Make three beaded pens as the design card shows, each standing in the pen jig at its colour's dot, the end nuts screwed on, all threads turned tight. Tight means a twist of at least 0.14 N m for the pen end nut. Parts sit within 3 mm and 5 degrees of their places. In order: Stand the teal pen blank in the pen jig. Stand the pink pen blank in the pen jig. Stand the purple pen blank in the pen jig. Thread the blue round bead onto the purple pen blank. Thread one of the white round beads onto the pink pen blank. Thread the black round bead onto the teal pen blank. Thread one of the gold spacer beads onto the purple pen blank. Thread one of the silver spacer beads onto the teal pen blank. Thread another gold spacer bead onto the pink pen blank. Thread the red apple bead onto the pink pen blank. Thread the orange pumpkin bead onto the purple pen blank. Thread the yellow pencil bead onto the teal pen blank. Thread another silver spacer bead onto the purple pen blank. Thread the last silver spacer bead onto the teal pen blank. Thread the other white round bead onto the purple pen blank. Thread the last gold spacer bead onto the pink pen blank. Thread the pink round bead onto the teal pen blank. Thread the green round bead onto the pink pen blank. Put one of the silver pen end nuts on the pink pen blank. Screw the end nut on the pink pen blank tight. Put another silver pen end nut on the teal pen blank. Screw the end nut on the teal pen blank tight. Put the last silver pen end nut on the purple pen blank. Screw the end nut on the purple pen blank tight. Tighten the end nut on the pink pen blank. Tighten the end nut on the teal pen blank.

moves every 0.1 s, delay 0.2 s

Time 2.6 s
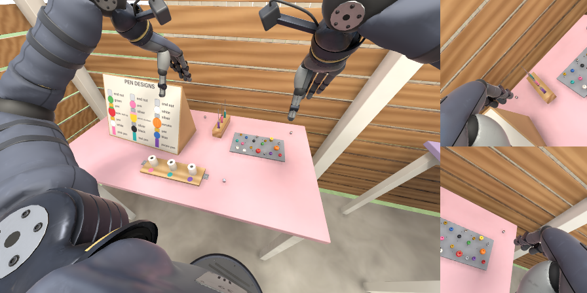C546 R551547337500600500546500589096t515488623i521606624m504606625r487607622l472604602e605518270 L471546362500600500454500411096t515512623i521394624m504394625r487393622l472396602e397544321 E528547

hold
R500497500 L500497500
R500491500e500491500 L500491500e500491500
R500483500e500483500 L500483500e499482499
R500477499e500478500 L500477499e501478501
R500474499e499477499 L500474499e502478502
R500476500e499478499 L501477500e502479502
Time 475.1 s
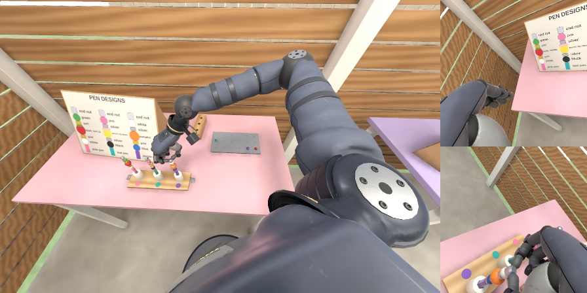C552 R458614329500600500405500468001t517535606i519557608m507544566r490540559l479540553e554542353 L375544267500600500556500417096t515512623i521394624m504394625r487393622l472396602e376542183 E466552

R502501500500530499500
R502501500500533499500m500501498r500501499l500501499
R501501501500535500500
R501501501501541500500
R502501500501547500500r499501499e472511502
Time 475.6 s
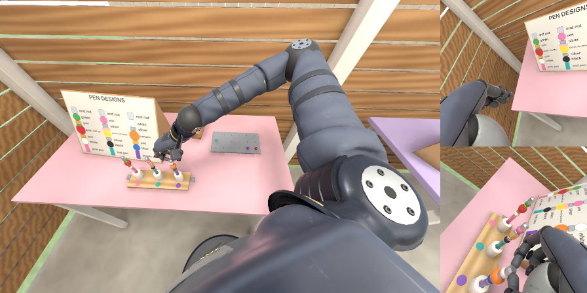C552 R458614329501600499402501518001t517535606i519557608m507545563r490541557l478541552e553539353 L375544267500600500556500417096t515512623i521394624m504394625r487393622l472396602e376542183 E466552

R501501499501550500500
R501500499500551499500e454508498
R501501499500550499500
R501501499501549499500e452511492
R501500498501541498500e459506491
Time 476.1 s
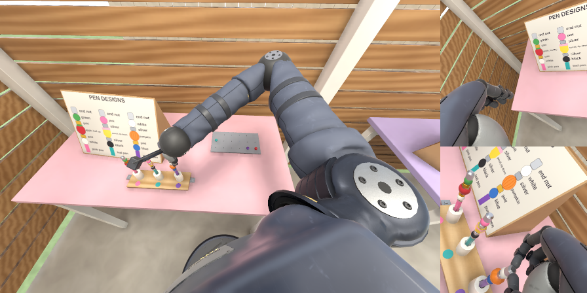C552 R459614328499600499458500591001t517535606i519557608m507545562r490542556l478542551e534546352 L375544267500600500556500417096t515512623i521394624m504394625r487393622l472396602e376542183 E466552

R500500498500530498500e467495490
R500500499500517499500
R501500500500507499500
Rt503509496r500501499
hold
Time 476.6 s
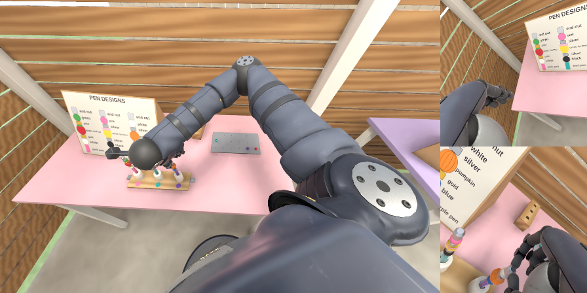C552 R459615328499600500503500600001t517535606i519557608m507545562r490542556l478542551e521546349 L375544267500600500556500417096t515512623i521394624m504394625r487393622l472396602e376542183 E466552

Rt503507497i501492496r500501500
Rt501503499i500497499r500499500
R500501500500498499500t499499500i500501500
R500501500500490500500t499498500i500502500
R500501500500480500500t500496501i500503500e516491505
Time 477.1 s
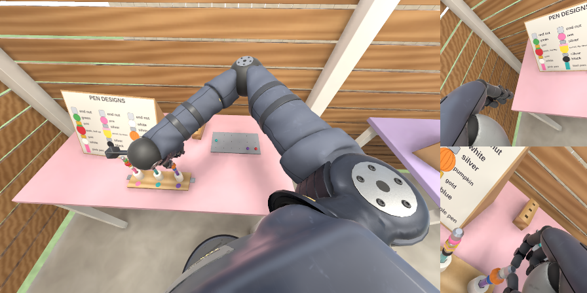C552 R459615328500600500502500600002t517535606i519558608m507545562r490542556l478542551e521546349 L375544267500600500556500417096t515512623i521394624m504394625r487393622l472396602e376542182 E466552

R500500501500467500500t500496501i500504500
R499500501500457500500t500496500
R500500501499451500500t500499499i499503499m500499503r500499502l500499502e546490507
R500499501499449500500m500498507r500499506l501498503
R499499501500449501500m500499508r500499505l501498506e545491502
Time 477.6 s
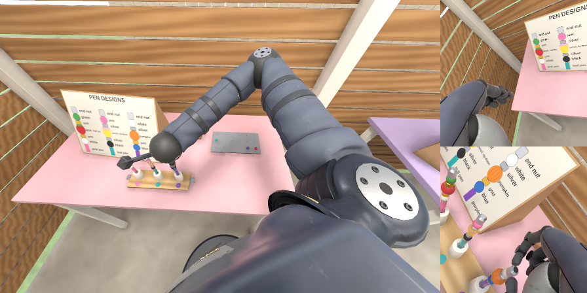C552 R459615328501600500442501582009t517529606i519563608m507545563r490541556l478542551e536541352 L375544267500600500556500417096t515512623i521394624m504394625r487393622l472396602e376542183 E466552

R499500500500450501500i499500500m500499507
R499499500499457501500m500500505r500500502l500500503
R499499500499464501500m500500504r500500502l500500502e508478495
R499500501499468500500r500500502l500500502
R498499501499471500500r500500502
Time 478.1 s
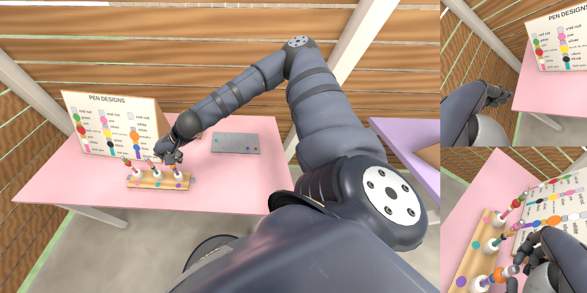C552 R458615328501600500401501512008t517530606i518563608m507543573r490540562l478540557e551534352 L375544267500600500556500417096t515512623i521394624m504394625r487393622l472396602e376542182 E466552

R497499501500475501500r500500502e499499500
R498499501500476501500r500500502l501500501e506523505
R500500500500476500500r500500502e509537507
R500500500500472500500e505544506
R499500499500465500500e497552505
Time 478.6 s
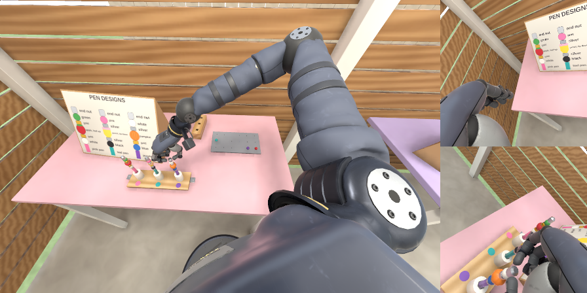C552 R457614328501600500406501465008t517530606i518563608m507543574r490540565l479539559e552537352 L375544267500600500556500417096t515512623i521394624m504394625r487393622l472396602e376542183 E466552

R499500499499459500500
R499501499499454500500
R498501498500450501500
R498500498500450500500e457507496
R499500498500452500500
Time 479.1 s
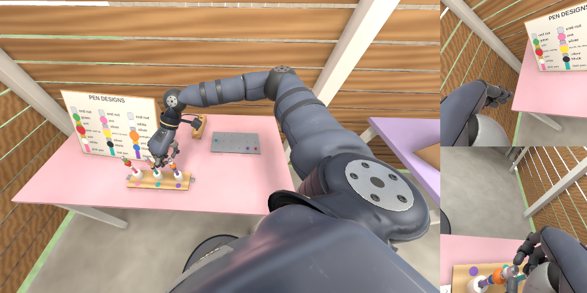C552 R457614328500600500457500410008t517530606i518563608m507543574r490540566l479539560e542556353 L375544267500600500556500417096t515512623i521394624m504394625r487393622l472396602e376542183 E466552

R499499499501460500500
R500500499501470500500
R500500499501484499500
hold
hold
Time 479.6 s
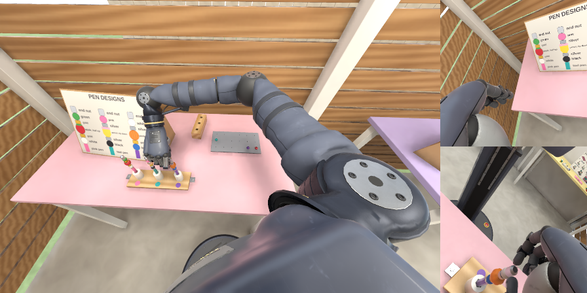C552 R457613327500600499517499401008t517530606i518563608m507543574r490540566l479539560e527556351 L375543267500600500556500417096t515512623i521394624m504394625r487393622l472396602e376542183 E466552

hold
R500500501t500504500i500496500
Ri500495500
R500500501500502500500t500504500e501496500
R501500500500506500500i501495500 Le500499499
R501500500500514500500t500499500i500499499
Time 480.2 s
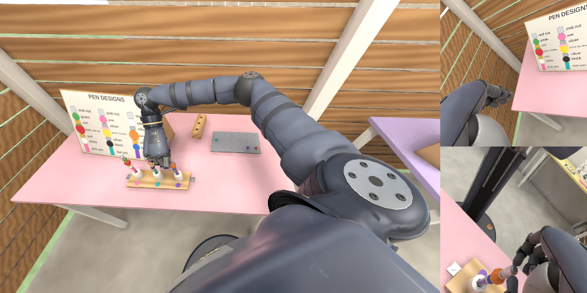C552 R457614327500600500518499402004t517533606i518561608m507543574r490540566l479539560e525556350 L375543267500600500556500417096t515512623i521394624m504394625r487393622l472396602e376542183 E466552

R501500501500523500500t501501499i501496498m500500498r500500498l500500498
R501500502501534501500t501505497i501495496m500500497r500500497e533496507
R501501502501543500500t501506497l500500497
R502500502500548500500t501504498i501497499m500500497r500500497
R502499502500549501500t501504498i501496498m500500497r500500497l501500498e542487503
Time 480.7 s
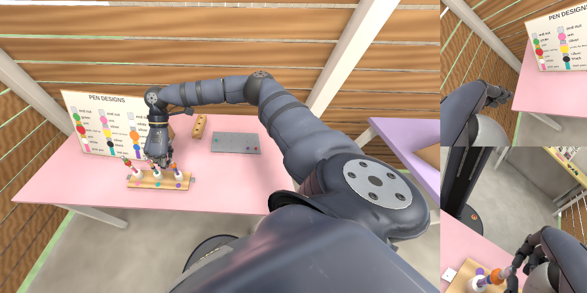C552 R457614328500600500484500401002t517534606i519557607m507543572r490540564l479540558e534556352 L375543267500600500556500417096t515512623i521394624m504394625r487393622l472396602e376542183 E466552

R502499501500546501500t501505498i501495498m500500497l501501498 Le500499500
R501500500500543501500t501506497i500494497m500500497r500500497l501501498
R501500500500538501500i501493497m500500497l500500498
R502500500500533501500t501509496i501491496m500500497r500501497l500500498e510478498
R502500500500531500500m500500497l500500498e503475498
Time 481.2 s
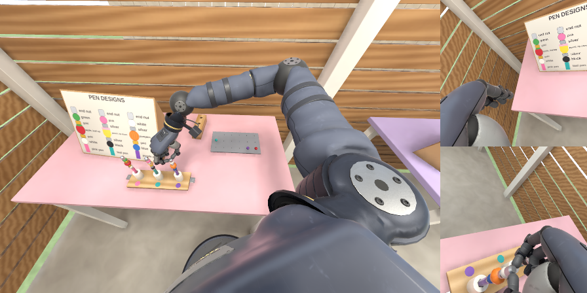C552 R457615329501600500412501453001t517535605i518557607m507543568r490540560l479540555e554546353 L375544267500600500556500417096t515512623i521394624m504394625r487393622l472396602e376543183 E466552

R502500500500530500500r500501498l500501498
R501501500500532500500t502509496m500501498r500501498
R501501500500534500500
R502500500500537500500r499501499l500501499e489511501
R502501500500543499500
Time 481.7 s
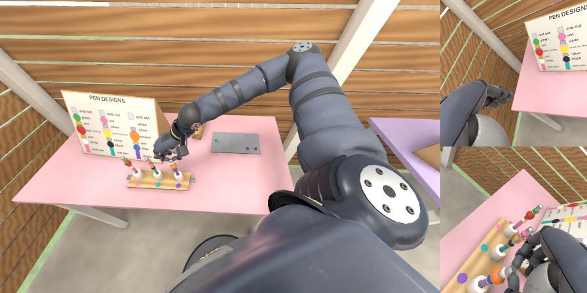C552 R458615329500600500400500509001t517535606i518557607m507544564r490542557l479541552e554542353 L375544267500600500556500417096t515512623i521394624m504394625r487393622l472396602e376543183 E466552

R501501500500548499500
R500500499501551500500e457509500
R501500499501551499500
R501500499501550499500e449510493
R501500498500546499500
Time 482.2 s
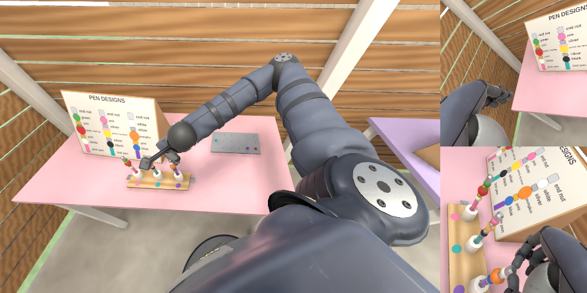C552 R459614329499600499432500574001t517535606i518557608m507544563r490542556l478542551e543546353 L375544267500600500556500417096t515512623i521394624m504394625r487393622l472396602e376543183 E466552

R500500498500538499500e462502490
R500500498500527498500e470492491
R501500499500514498500
hold
Rt502507497i501493497m500501499r500501499
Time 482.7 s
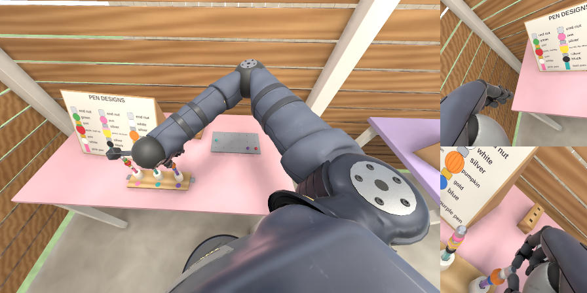C552 R459614328499600500499500600001t517535606i518557608m507544563r490542556l478542551e522548349 L375544267500600500556500417096t515512623i521394624m504394625r487393622l472396602e376542183 E466552

Rt502504498i501496498
Rt501502499i500498499r500501500
Rt500501500i500499500m500499501r500499500e498493499
R499501500500496500500t500499500i500501500
R499501500500487500500t500497500i500502500
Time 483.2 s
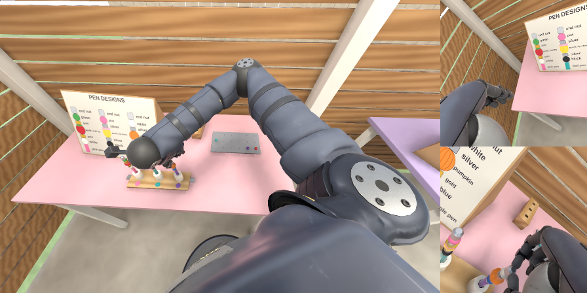C552 R459614328500600499503501600002t517535606i518557608m507545562r490543556l478542551e521547349 L375544267500600500556500417096t515512623i521394624m504394625r487393622l472396602e376542183 E466552

R500501500500476500500t500496500i500503500e518491505
R500501501500464500500t500496501i500503500
R499500501500455500500t500498500e540489508
R500500501500450500500i499503500m500499505r500499504l500498504
R500500500499449501500m500500506l500499503e548492504
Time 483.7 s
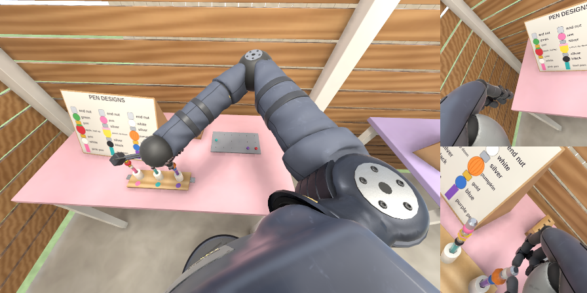C552 R459615328501600500462501592008t517530606i518561608m507544563r490542556l478542551e533542352 L375544267500600500556500417096t515512623i521394624m504394625r487393622l472396602e376542183 E466552

R499500500499449501500m500500506r500499507l501498506
R499499500499451501500m499500506l500500503
R499499501500459501500r500500504l500500503e519484497
R499499500500465501500m500500504r500500502l500500502
R499500500499468500500m500500502r500500502
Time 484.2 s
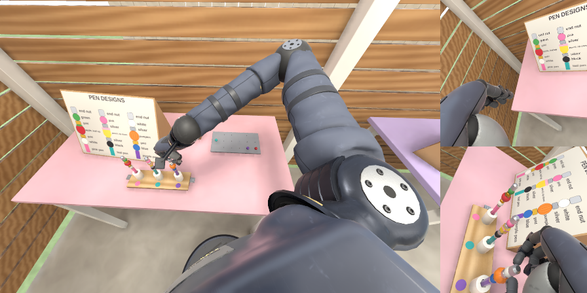C552 R458615328501600500406501534009t517530606i518564608m507544570r490540562l478540557e549538353 L375543267500600500556500417096t515512623i521394624m504394625r487393622l472396602e376542183 E466552

R499500501499472500500r500500502
R498499502500475501500l501500501e500504501
R499499501500475501500e506526505
R500500500500474500500l501499501e509541507
R500500499500468500500e501550505
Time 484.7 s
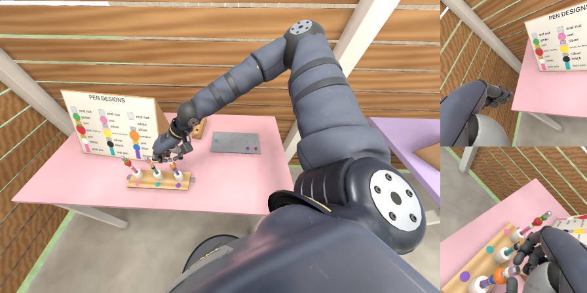C552 R458615328500600500402501478009t517530606i518564608m506543574r490540566l478540559e550531351 L375544267500600500556500417096t515512623i521394624m504394625r487393622l472396602e376543183 E466552

R500501499500460500500 Le500501499
R499500499499454500500e477531501
R497498499500451500500
R499501498500450500500
R499500499500450500500e455506494
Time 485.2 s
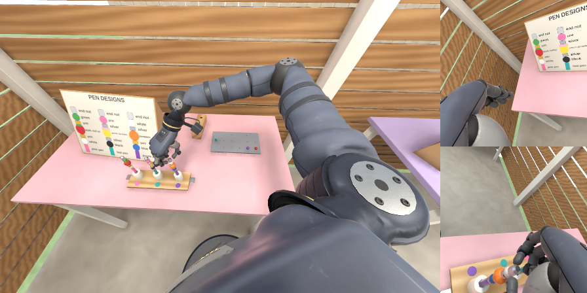C552 R457614328500600500442500418009t517530606i518564608m506543574r490540566l479539560e544553353 L375543267500600500556500417096t515512623i521394624m504394625r487393622l472396602e376542183 E466552

R500500499500456500500
R499500499501466500500
R500501499501479499500
R500500500501491499500
hold
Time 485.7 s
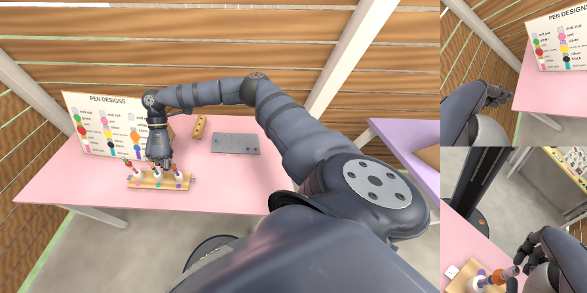C552 R457616327500600499515499401009t517530606i518564608m506543574r490540566l479539560e526557350 L375545267500600500556500417096t515512623i521394624m504394625r487393622l472396602e376543182 E466552

hold
R501500500500500500500i500499500
R500500499t501505501i501495500
hold
R500500499i501494499
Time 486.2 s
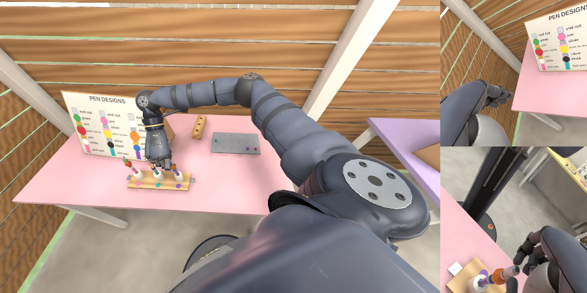C552 R457616327500600500519500402009t517530606i518564608m506543574r490540566l479539560e525557350 L375545267500600500556500417096t515512623i521394624m504394625r487393622l472396602e376543182 E466552

R501500500500501500500t500502500i501494500
R501500500500507500500t500502497i501495497
R501500501500515500500t501512492i502487492m500500497r500500497l500500498
R501500501500524500500t503521486i504481485
R501500501500531500500t504523485i505480485m500500497r500500497l501500497e529497506
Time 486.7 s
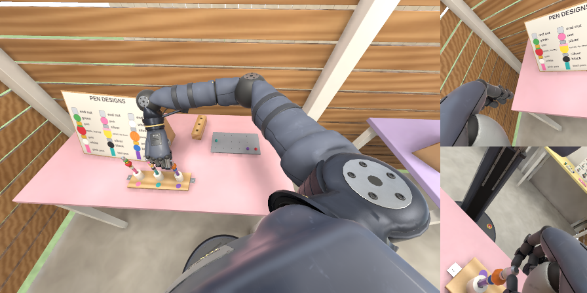C552 R457616327500600500512500401002t518533606i519558608m506543574r490540566l479539560e528558351 L375545267500600500556500417096t515512623i521394624m504394625r487393622l472396602e376543182 E466552

R501500501500537500500t503524485i505478485m500500497r500500497l501501497
R501500501500541500500i505478484m500500497r500500497
R501500501500544501500m500500497r500500497l500500498e539491503
R502500501500544501500t504524484m500500497r500500497l500500498
R502500501500541500500
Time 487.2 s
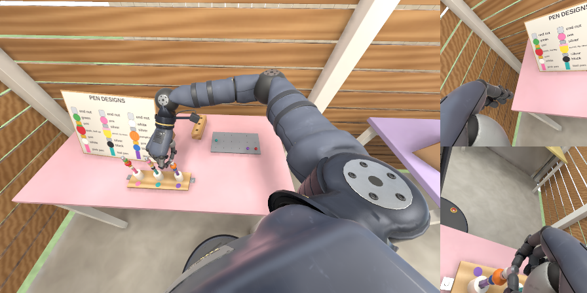C552 R457615328501600500450500413001t517535606i519557608m506543569r490540561l479540555e546555353 L375544267500600500556500417096t515512623i521394624m504394625r487393622l472396602e376542183 E466552

R501500501500538500500i505477483m500500497r500501497l500501498
R501500500501536500500
R501500499501535500500m500500497l500501498
R501500500500534500500e504496499
R501500500500535500500t504524483m500501498r500501499l500501499
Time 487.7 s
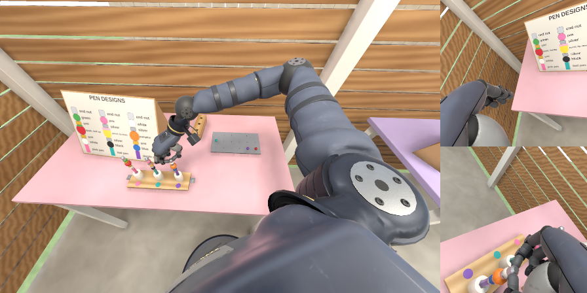C552 R458615328500600500405500469001t517535606i519557608m506543565r490541557l479540553e556546353 L375544267500600500556500417096t515512623i521394624m504394625r487393622l472396602e376542183 E466552

R501500500501536499500
R501500500501539499500
R500500500501542500500m500501500r499501499
R500500500501544500500
R500500500501545499500e461508500
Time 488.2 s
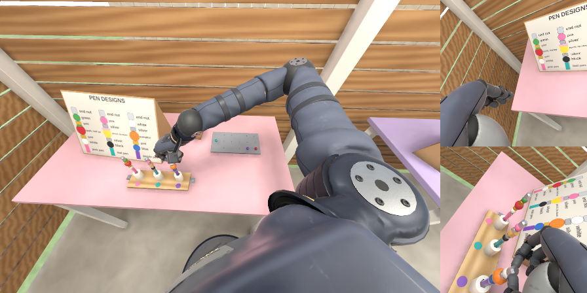C552 R458615328500600499406501535001t517535606i519557608m506544563r490542557l478541551e553551353 L375544267500600500556500417096t515512623i521394624m504394625r487393622l472396602e376542183 E466552

R500500499501545499500
R499500499501545499500
R499500499501542499500e455511492
R500500500501537498500e460500492
R500500500501530498500e467490493
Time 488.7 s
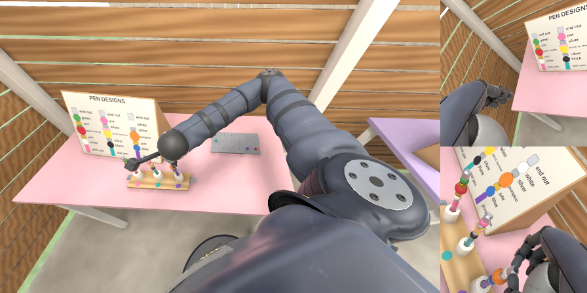C552 R458616328499600499461501592001t517535606i519557608m506545563r490542556l478541551e532557352 L375544267500600500556500417096t515512623i521394624m504394625r487393622l472396602e376542182 E466552

R500499499501523499500e473486493
R500499500500515499500
Re493495498
R500499500500502499500
hold
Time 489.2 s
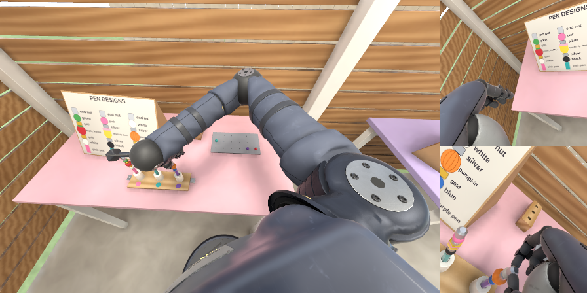C552 R459616328499600500503500600001t517535606i519557608m506545563r490542556l478541551e522553349 L375545267500600500556500417096t515512623i521394624m504394625r487393622l472396602e376543182 E466552

hold
Rt505523485i505478484r500501500
Rt502512493i502488493e498496499
R500500499500498500500t500499500i500499500r500499500e499490500
R500500500500489500500t500498500i500501500r500499500e506485502
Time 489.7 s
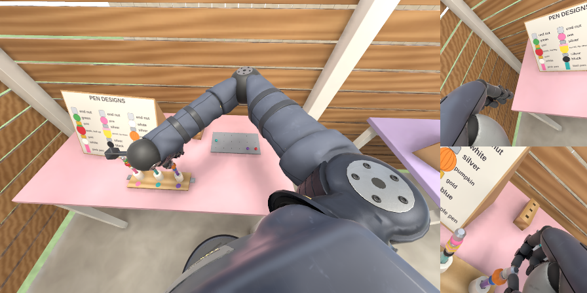C552 R459616328500600500503500600001t517535607i519557608m506545563r490543556l478541551e521553349 L375544267500600500556500417096t515512623i521394624m504394625r487393622l472396602e376543183 E466552

R500500500499478499500t500497500i500503500
R500500500499465499500t500496500i500504500
R501500500499456500500t501495501i500506499m500499503r500499502l500499501
R501499501500451501500t501498500i500504499m500499506r500499504l501497503
R501500501500449501500l501498505e550492505
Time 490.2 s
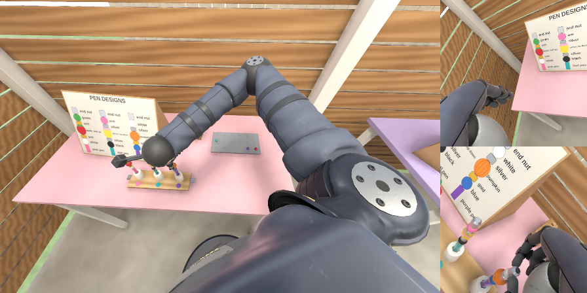C552 R458616328501600500457501590009t517530607i518562608m506545563r490542557l478541551e532546352 L375544267500600500556500417096t515512623i521394624m504394625r487393622l472396602e376543183 E466552

R500500500500448500500m500500506r500499506l500499503
R499500500499449500500m500500506l500500502e535487499
R499500500499456501500t500501500r500500504l500500502
R499499500499464501500r500500502
R500500500499468501500i499499500r500500502l501500502
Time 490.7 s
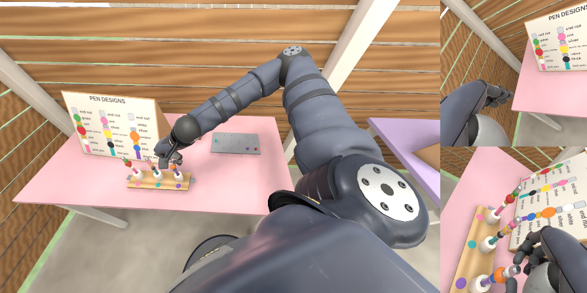C552 R458616328501600500402501521010t517530607i518564608m506544573r490540564l478539556e552541353 L375545267500600500556500417096t515512623i521394624m504394625r487393622l472396602e376543182 E466552

R499499501499470501500l501500502
R498499501500472500500
R498499501500472500500e499515502
R500501499500471500500l500500501
R501501499499466500500
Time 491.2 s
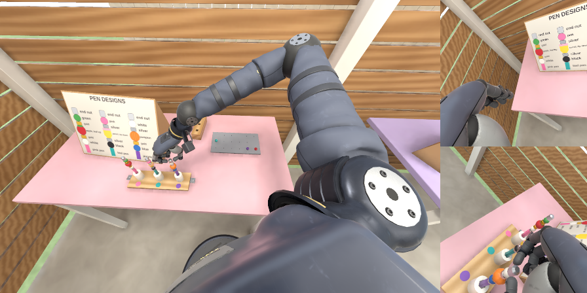C552 R457615328501600501406501467009t517530607i518564608m506544574r490540566l479539559e552538353 L375545267500600500556500417096t515512623i521394624m504394625r487393622l472396602e376543183 E466552

R500500499499461500500
R499500499499456500500
R498500499500452501500e466516499
R498500498500449501500
R499500498500449500500e454507494
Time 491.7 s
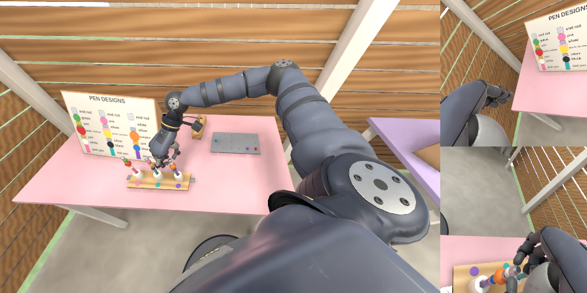C552 R457616328500600500452500412008t517530607i518564608m506544574r490540566l479539559e543552353 L375545267500600500556500417096t515512623i521394624m504394625r487393622l472396602e376543182 E466552

R500500499500449499500
R500500500501450500500e455499489
R500500499501456500500 Le500498498
R500500499501466499500
R500500499501479499500
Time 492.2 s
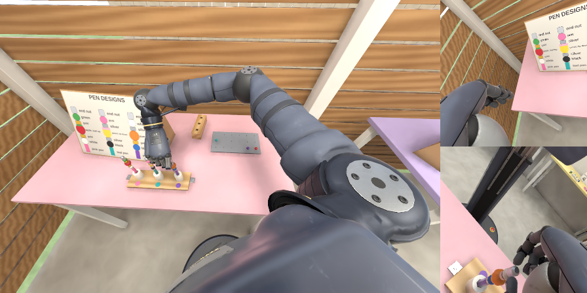C552 R457615327499600499532499405008t517530607i518564608m506544574r490540566l479539559e524553350 L375544267500600500556500417096t515512623i521394624m504394625r487393622l472396602e376542183 E466552

R501501500501491500500
hold
hold
Rt500501500i500499500
R500500500t500505500i500495500
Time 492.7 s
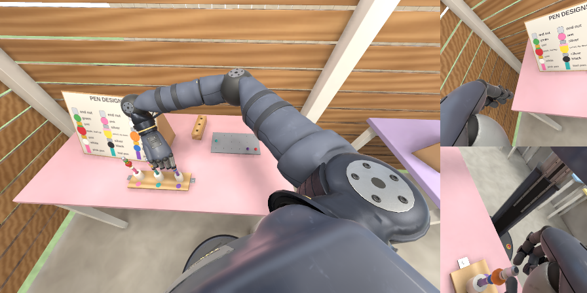C552 R457616327500600499556500417008t517530607i518564608m506544574r490540566l479539559e516553347 L375545267500600500556500417096t515512623i521394624m504394625r487393622l472396602e376543182 E466552

hold
Ri501495500
Rt500499500i500499500
Rt501508495i502491495m500500499r500500499l500500499
Rt503517488i504483488m500500497r500500497l501500497
Rt503523484i505478484
